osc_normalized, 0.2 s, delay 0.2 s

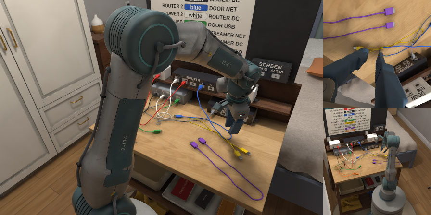R 509 -227 121, 20 6 -98, 85 48 21, 23. Base. Camera -169 -275 645, 74 37 -56, 41 -91 -5

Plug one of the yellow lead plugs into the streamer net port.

[-0.019, -0.042, -0.072, -0.004, -0.002, -0.339, 0.48, 0.000, 0.000, 0.000]
